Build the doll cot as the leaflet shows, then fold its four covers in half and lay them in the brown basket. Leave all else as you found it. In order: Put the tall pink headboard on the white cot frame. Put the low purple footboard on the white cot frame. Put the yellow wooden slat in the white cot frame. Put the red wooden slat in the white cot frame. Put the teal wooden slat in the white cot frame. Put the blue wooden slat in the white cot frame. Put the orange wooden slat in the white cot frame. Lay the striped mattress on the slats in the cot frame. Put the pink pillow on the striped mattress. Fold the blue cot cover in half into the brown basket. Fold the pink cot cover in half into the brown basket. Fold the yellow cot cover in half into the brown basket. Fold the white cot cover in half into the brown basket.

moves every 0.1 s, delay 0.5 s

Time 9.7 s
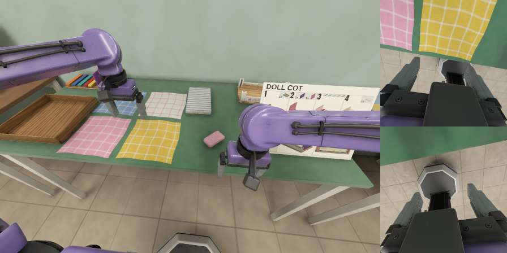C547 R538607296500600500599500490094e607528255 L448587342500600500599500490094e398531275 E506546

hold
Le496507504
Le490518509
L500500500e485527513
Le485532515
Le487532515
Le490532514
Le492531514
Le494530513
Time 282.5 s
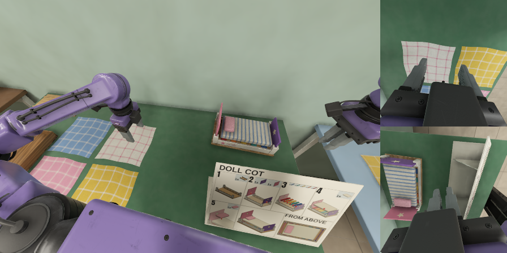C553 R603593299501600500508500400013e551507240 L447618328500600500474500404067e379574282 E514552

hold
hold
hold
B497500500
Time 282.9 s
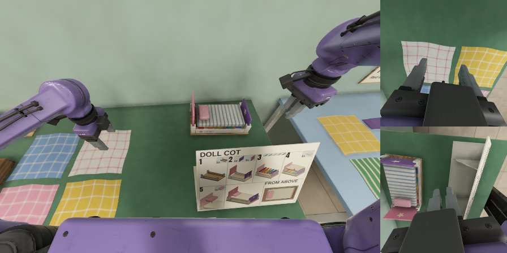C555 R583592322501600500532500405013e546506252 L425617312500600500498500400067e369573251 E500555

B488500500
B475500500
B463500500
B453500500
B445500499
B439500499
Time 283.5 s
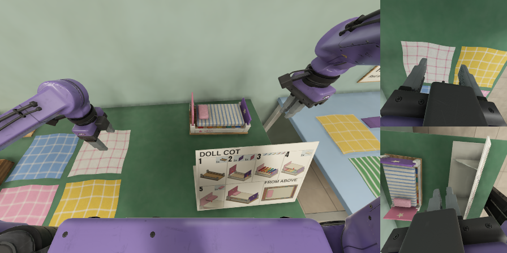C556 R582592322501600500532500405013e546506252 L425617312500600499498499400067e369573250 E500555

B436500499
B434500500
B435500500
B439500500
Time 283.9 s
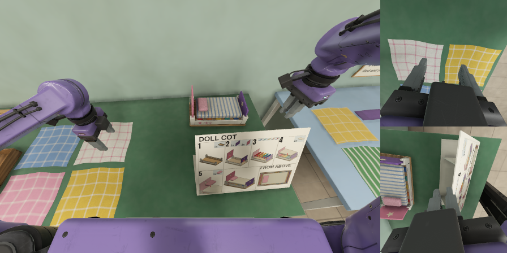C555 R582592322501600500532500405013e546506256 L425617312500600499498499400067e369573253 E500555

B446500499
B454500499
B464500500
B476500500
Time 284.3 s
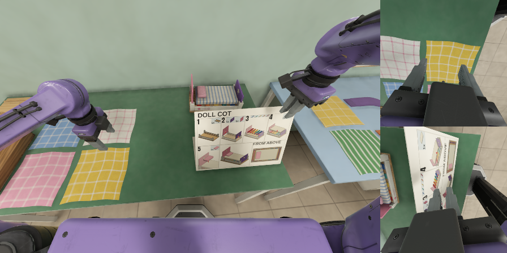C555 R582592322501600500532500405013e546506256 L425617312500600500498500400067e369573254 E500555

B488500500
B497500502
B501500507
B502500514
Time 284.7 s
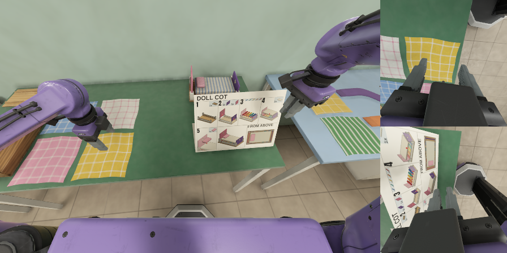C555 R582592322501600501532500405013e546506255 L425617312500600500498500400067e369573253 E500555

B503500521
B504500527
B504500533
B505500539
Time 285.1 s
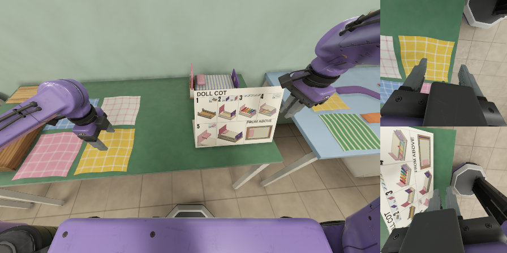C555 R582592322501600501532500405013e546506253 L425617312500600500498500400067e369573251 E500555

L500500500 B506500544
R499500501 B506500550
L499500499 B506500555
R499499500500499500500 B507500561
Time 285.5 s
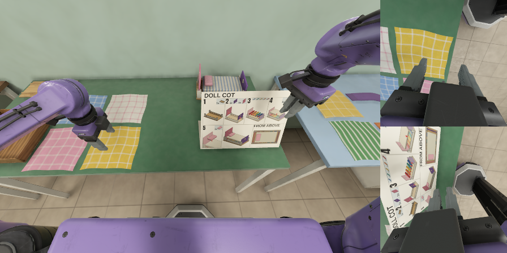C555 R582592322501600500532500405013e547506252 L425617312500600500498500400067e370573252 E500555

B508501565
B509501569
B509501572
R499500500 B509501575
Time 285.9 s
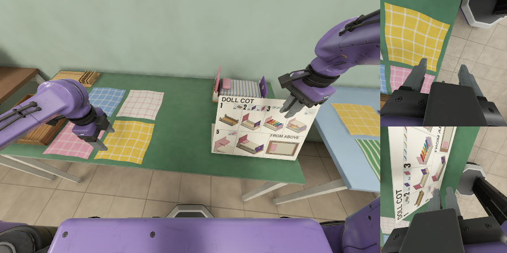C555 R582592322500600500532500405013e547506251 L424617312500600500498500400067e370573252 E500555

L499500499 B510501579
B510501581
B510501583
B510501585
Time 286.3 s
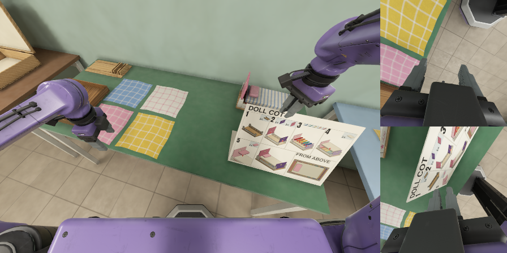C555 R582592322500600500533500406013e547506251 L424617312500600500498500400067e370573253 E500555

L500499499500499500500 B511501586
B511501586
B511501586
L500500500 B510501586
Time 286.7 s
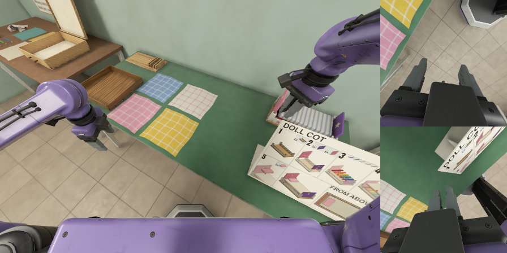C555 R582592322500600500533500406013e547506251 L424617312500600500498500400067e370573253 E500555

B510501585
B510501583
B510501581
B510501578
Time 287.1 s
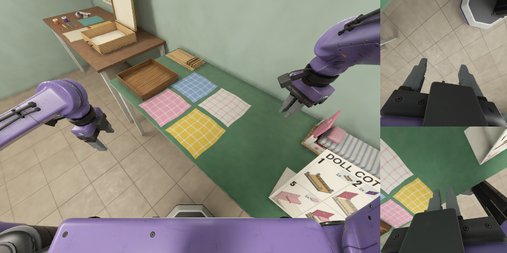C555 R582592322501600500533500406013e547506251 L424617312500600500499500400067e370573253 E500555

B509501576
B509501572
B508501569
B508501564
